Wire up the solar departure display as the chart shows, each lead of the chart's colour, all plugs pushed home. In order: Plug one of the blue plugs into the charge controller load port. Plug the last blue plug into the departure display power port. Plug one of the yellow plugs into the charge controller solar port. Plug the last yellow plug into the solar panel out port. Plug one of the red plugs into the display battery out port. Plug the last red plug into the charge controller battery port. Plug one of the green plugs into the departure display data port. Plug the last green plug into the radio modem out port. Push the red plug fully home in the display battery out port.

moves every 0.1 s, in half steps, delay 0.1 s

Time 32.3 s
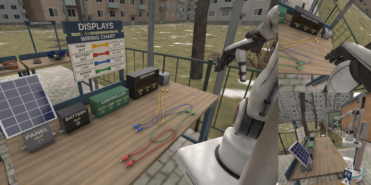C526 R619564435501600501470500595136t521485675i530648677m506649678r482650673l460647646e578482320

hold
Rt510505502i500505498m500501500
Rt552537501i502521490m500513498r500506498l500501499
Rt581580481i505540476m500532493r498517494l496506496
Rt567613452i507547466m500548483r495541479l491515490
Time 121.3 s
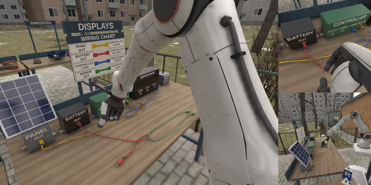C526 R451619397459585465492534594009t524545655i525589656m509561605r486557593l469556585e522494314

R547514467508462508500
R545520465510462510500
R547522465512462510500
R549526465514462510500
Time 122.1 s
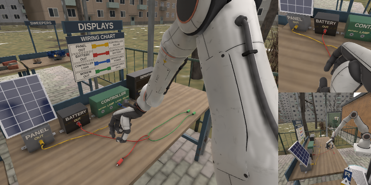C526 R472629382472588461437515577009t524545655i525589656m509561605r486557593l469556585e532494318

R543528465514464510500
R530518477508476506500
R514510488502488502500
hold
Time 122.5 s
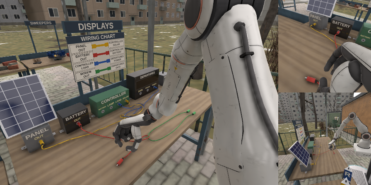C526 R482635375476590465417500556009t524545655i525589656m509561605r486557593l469556585e536497323

R502498498
hold
R500502494
R492514484
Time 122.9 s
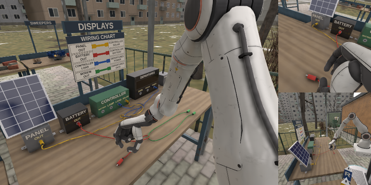C526 R483636374477590464416500554009t524545655i525589656m509561605r486557593l469556585e536497323

R483526470500498500500
R475542458500496500500
R473548458
R483542472
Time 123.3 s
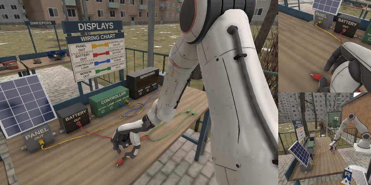C526 R480642369478590464415500552009t524545655i525589656m509561605r486557593l469556585e534499325

R496530488502500500500
R502514498
hold
R502504498
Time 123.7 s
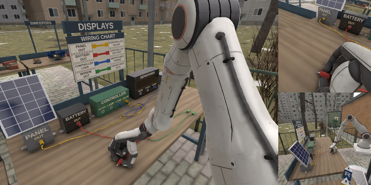C526 R477649366478591464415500552009t525545654i525588656m509561605r486557593l469556585e532502328

hold
Rt499502501i500498501
Rt499504501i500496501
hold
Rt499503500i500496500
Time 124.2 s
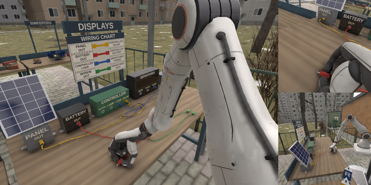C526 R477649366478591464415500552006t525547654i525586656m509561605r486557593l469556585e532502328

Rt499503500i500496500
Ri500496500
Rt499499501i500501501
Rt499501499i500498499m500501499r500500499l501500499
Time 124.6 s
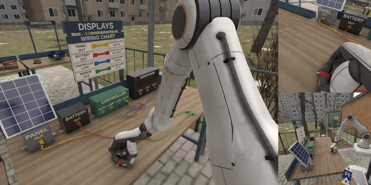C526 R477649366478591464415500552001t525549654i526582656m509561605r486557593l469556585e532502328

Rt500505497i501495497m500500496r500500496l501500496
Rt500508496i501492496m500500495
R502498498t500507497m500500495r500500496l501501496
R502488498t500508498m500500495r500500496l501501496
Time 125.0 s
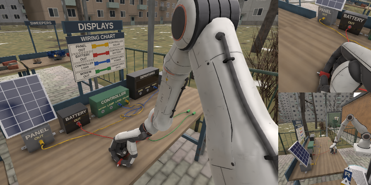C526 R477649366478591464415500552000t525550653i526581655m509562601r486557590l470556581e532502328

R502474498t500506498i501494498m500500496r500501496
R500460500t500503500i500497500m500500496r500501496l500501497
R500452500t500502500m500500496r500501496l500501497
R502452498m500500496r500501496l500501497
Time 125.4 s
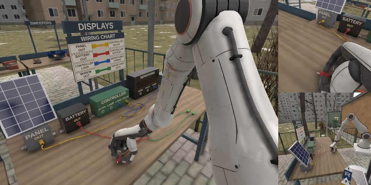C526 R477643366478591464415500552000t525550654i526581656m509562595r486557584l470558576e532499325

R502458500t501504498i501496497m500501496l500501497
R500476500t501505498i501495497r499502498
R500490498498498500500i501496498m500502498l500501498
Rt500503499i500498499r499502499
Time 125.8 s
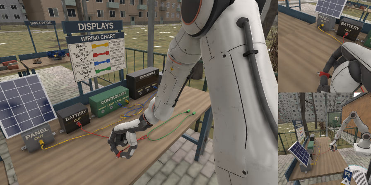C526 R477636366478591464415500552000t525550654i526581656m510563590r486559581l469559573e533495319

Rr500502499
hold
Rt501504499i501496499
R500500500
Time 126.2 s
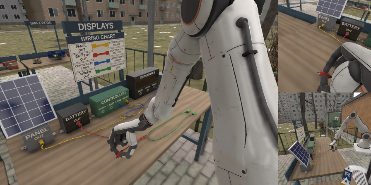C526 R477636366479591464414500551001t525550654i526581656m509564589r486561580l469559572e533495319

hold
hold
hold
R500492508498508498500
R496486520494516496500
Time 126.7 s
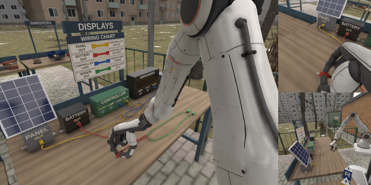C526 R477636366479591463414500551001t525550654i526581657m509564589r486561580l469559572e533495320

R493476536490528492500t500505498i500495497
R491468548486538488500i501494497
R489462558482544488500t501507498i501493497
R487460562482546488500t501508497i501492496
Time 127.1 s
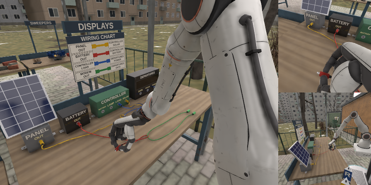C526 R476631373476589461427510567001t525551654i526581656m509564589r486561580l469559572e533493317

R489462562484548486500t501509496i501491496
R489464558486546486500t501509496i502491495
R487470556488546488500i502490495
R489476554490544490500
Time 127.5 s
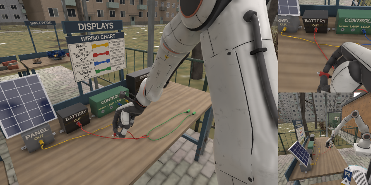C526 R473623387469585458456526586000t525551654i526580656m509564589r486561580l469559572e531492314

R489482554492544492500
R489490554494544492500
R489496552496544492500
R489500550498544492500
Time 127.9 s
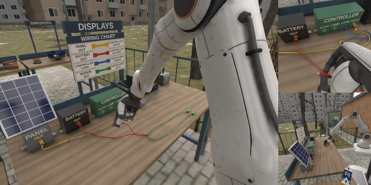C526 R470620399460584463488535593000t525551654i526580656m509564589r486561580l469559572e529493315

R491506544502542492500
R491512542504540492500
R491514540506536494500
R493518536506534496500
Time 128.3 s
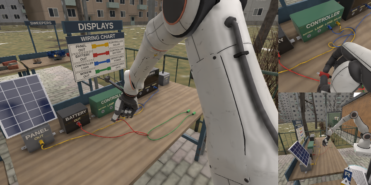C526 R467621411455586476519535592000t525551654i526580656m509564589r486561580l469559572e525495317

R493520534508532496500
R493522532508532494500
R491524534508532494500
R491524534508532494500
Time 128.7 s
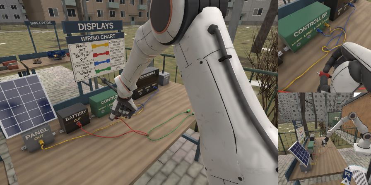C526 R465625420453588491542531585000t525551654i526580656m509564589r486561580l469559572e520498320

R491526536508534494500
R485534546510540494500
R475544558512544494500
R463546559508530494500
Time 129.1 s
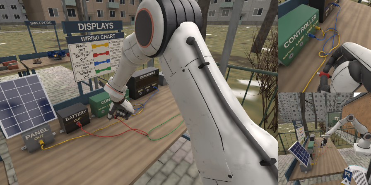C526 R462631430456589508564525573000t525551654i526580656m509564589r486561580l469559572e512506325

R457540551504514496500
R465524541
R473508529
R486500514
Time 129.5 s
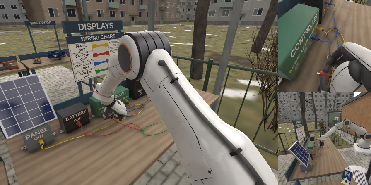C526 R453639442460590517574521564000t525551654i526580656m509564589r486561580l469559572e503520333

Rt502508497i501492497
Rt502507497i501493497
Rt502504498i501496498m500500499r499501499
R502498498t501504498
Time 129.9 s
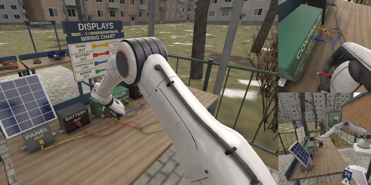C526 R451639444460590518574521564000t525551654i526580657m509564589r486561580l469559572e502522334

hold
R496498504m500500501
R488498514500498500500
R478498524500496500500
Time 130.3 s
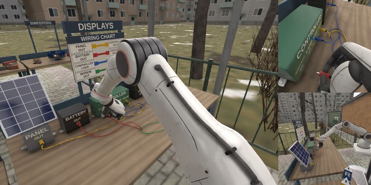C526 R451639445460590518574521564000t526551654i526581657m510564589r485561579l469559572e502523334

R473496533500496502500
R475496528502496502500
R480496522t501506498i501494497
R486498514
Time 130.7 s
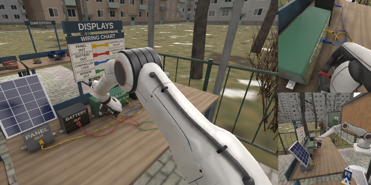C526 R445639451459590516572521566000t526551654i526581657m509564589r485561579l469559572e500529337

R490496512t501504499i501495498
R494498506
R498496502
Rt501505498i501495497
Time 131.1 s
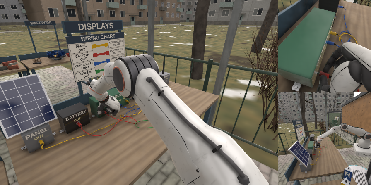C526 R443639454459590517572521566000t526551655i526581657m509564589r485561579l469559572e499533339

Rt501506498i501494497
R502498500t501507497i501493496
R500498500t502513494i502488493m500499501r500499501l501499502
R498496502t503520490i504481488m500499502r500499502
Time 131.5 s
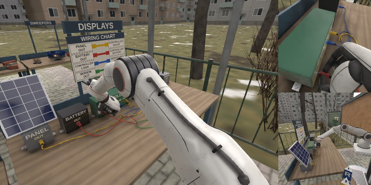C526 R443639454459590517572521566000t526551655i526580657m509564589r485561579l469559572e499533339

R498496502t504525487i505477485m500500501r500500501l501500501
R496496504m500501499r500501499
R496496506i505477486l500501499
R494494506
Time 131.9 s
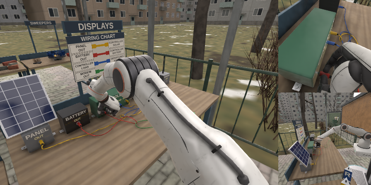C526 R442639454459590517572521566000t525552654i526580656m509564590r486561581l469559573e498534339

R494494506500500500500r500500499
R492494506
R492494508
R490494508
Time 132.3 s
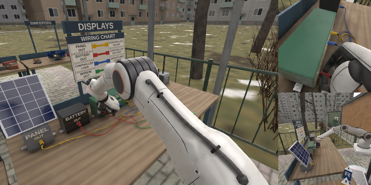C526 R442639455459590517572521566000t524552654i526580656m510564590r486561580l469560572e498535339

R490494508
R488494510t504524487m500500499
R488494510
R488494508
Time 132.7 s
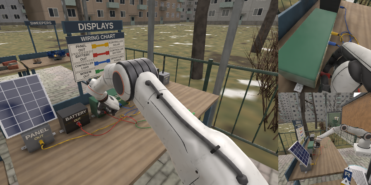C526 R441639455459590517572521566000t523552654i526580656m510564589r486561580l469560572e498536339

R490492506
hold
hold
R496496502t503512494i503487493
R502498498500500500500t501500500i500499500
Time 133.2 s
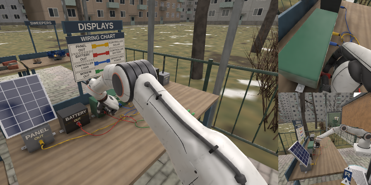C526 R441639456459590517572521566000t522552654i526580656m510564589r486561580l469560572e497537340

R502498498t500499500i500501500
R502496498t500499500i499502500
R508486494500500500500t500498500i500502500
R518470490t500497500i499502500
